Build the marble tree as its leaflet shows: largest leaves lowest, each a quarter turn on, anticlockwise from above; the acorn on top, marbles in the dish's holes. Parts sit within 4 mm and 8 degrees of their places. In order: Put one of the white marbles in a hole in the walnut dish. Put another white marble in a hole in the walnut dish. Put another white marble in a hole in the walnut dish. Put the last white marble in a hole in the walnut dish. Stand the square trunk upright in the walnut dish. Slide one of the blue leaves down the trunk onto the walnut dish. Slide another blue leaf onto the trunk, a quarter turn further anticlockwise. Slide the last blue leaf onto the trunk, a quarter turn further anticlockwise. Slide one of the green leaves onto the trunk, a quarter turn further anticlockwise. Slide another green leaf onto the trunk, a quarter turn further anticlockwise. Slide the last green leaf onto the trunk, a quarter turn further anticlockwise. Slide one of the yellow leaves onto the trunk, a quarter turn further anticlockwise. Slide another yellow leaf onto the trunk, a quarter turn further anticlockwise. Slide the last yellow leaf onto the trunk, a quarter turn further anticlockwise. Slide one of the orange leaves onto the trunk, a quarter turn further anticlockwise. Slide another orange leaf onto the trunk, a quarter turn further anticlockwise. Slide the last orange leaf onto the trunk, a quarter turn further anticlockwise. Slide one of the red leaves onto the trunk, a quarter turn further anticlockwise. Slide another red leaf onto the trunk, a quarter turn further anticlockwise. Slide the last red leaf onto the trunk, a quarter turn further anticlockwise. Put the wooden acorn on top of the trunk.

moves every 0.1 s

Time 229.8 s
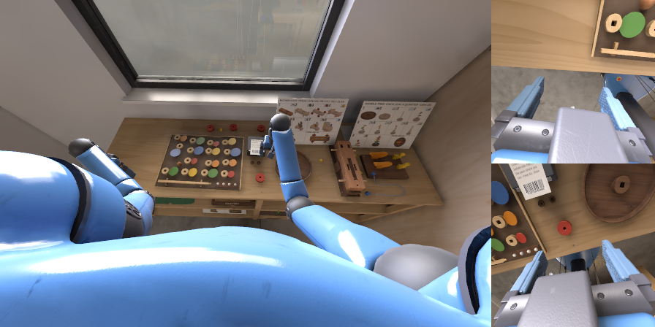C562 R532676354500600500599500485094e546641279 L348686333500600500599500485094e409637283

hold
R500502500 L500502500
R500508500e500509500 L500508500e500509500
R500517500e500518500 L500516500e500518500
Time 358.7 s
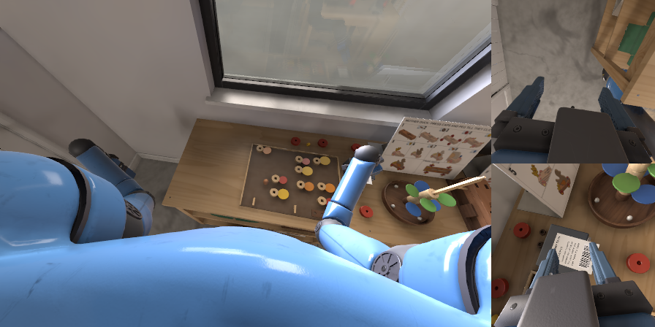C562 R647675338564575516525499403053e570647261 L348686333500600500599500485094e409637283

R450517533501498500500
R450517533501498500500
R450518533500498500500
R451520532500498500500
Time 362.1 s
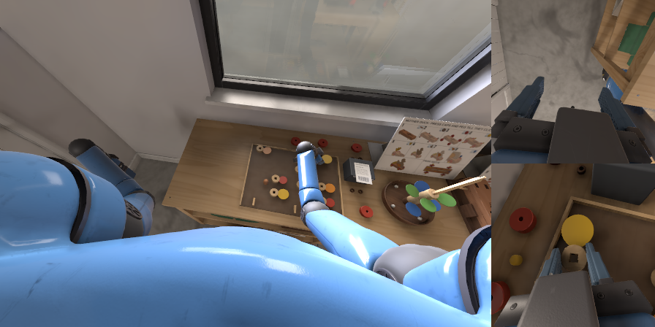C562 R606701365563574521531501405042e559643274 L348686333500600500599500485094e409637283

R519461492500497500500
R529454488500495499500
R537453483499493499500
R542455480499492500500
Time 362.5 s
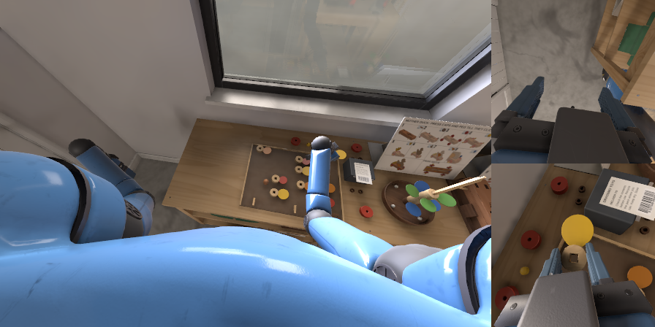C562 R617682360562574526538500408042e562646267 L348686333500600500599500485094e409637283

R544457479500491500500
R545458478500491499500
R545459478500490499500
R545460478500490500500
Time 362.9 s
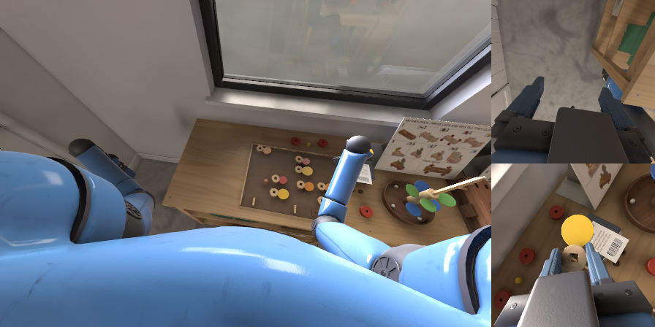C562 R637663350557574534551500414042e568647263 L348686333500600500599500485094e409637283

R545461477500489500500
R546462475500488500500
R546462475500488500500
R546463474500488499500
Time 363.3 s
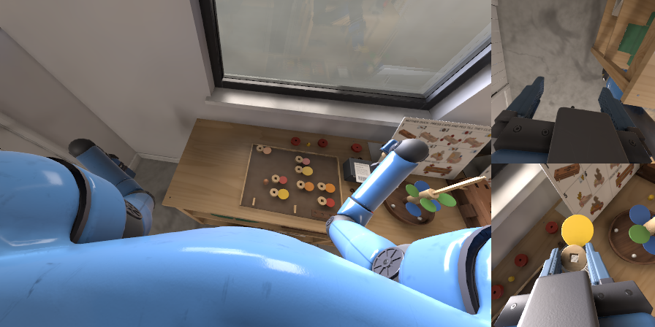C562 R657646339550574544566501425042e580643264 L348686333500600500599500485094e409637283

R546465473500487499500
R546466473500486500500
R546468471500486500500
R547471469500485500500
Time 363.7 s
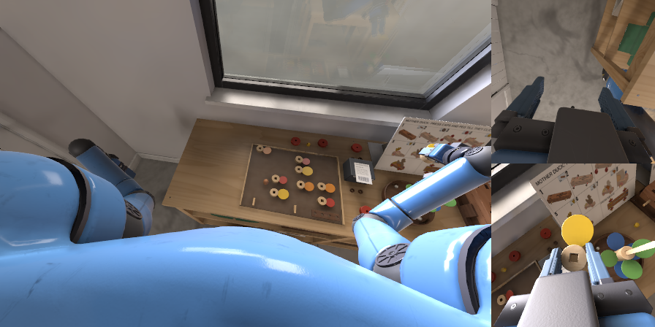C562 R677631327540574554580500440042e599636263 L348686333500600500599500485094e409637283

R548474468500484500500
R547477467500484500500
R543484467500484500500
R538490470500486499500
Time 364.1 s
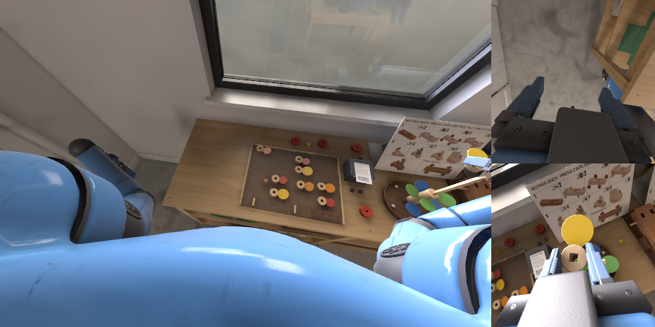C562 R698622313525574562593501462042e619621256 L348686333500600500599500485094e409637283

R527495478500490499500
R515498487500494500500
R506500494
hold
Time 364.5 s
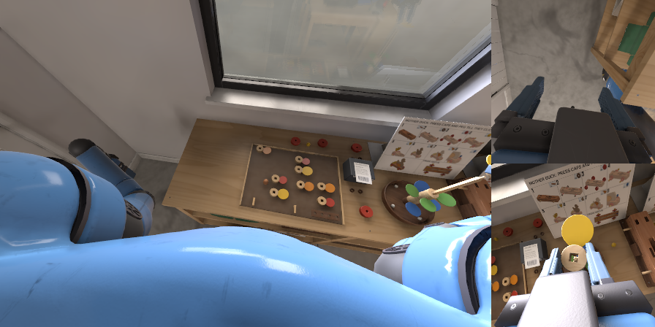C562 R706621306518574565596501472042e626614252 L348686334500600500599500485094e409637284

hold
hold
R500506501
R500513501
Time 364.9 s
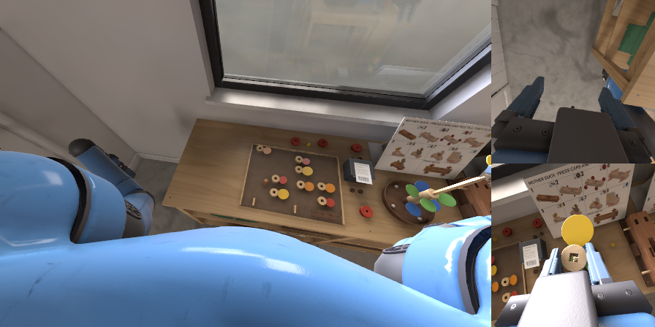C562 R706622306519574565596500472042e626615252 L348686333500600500599500485094e409637283

R499517500
R499518500
R500521500
R500525500
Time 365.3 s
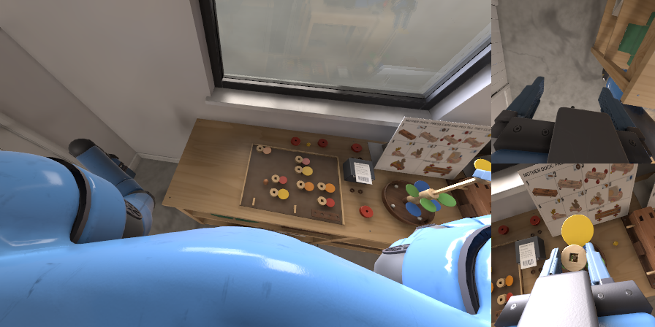C562 R706630306518574565596500472042e623618252 L348686333500600500599500485094e409637283

R500534500
R500544499
R501551499
R501553500
